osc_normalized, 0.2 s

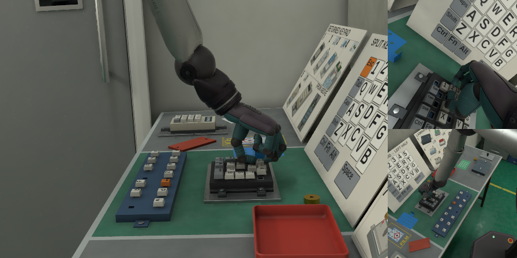R 636 -95 30, 2 -1 -100, 96 -29 2, 5, tips 17 32 107, 18 60 108, 6 45 63, -10 43 56, -22 42 51. Base. Camera 315 -970 341, 21 95 -24, 97 -23 -5

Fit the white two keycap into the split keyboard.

[0.000, 0.000, 0.000, 0.000, 0.000, 0.000, 0.83, 0.004, -0.031, 0.007, -0.006, 0.032, 0.007, 0.000, 0.000, 0.000, 0.000, -0.011, -0.001, 0.000, 0.000, 0.000, 0.000, 0.000, 0.000]
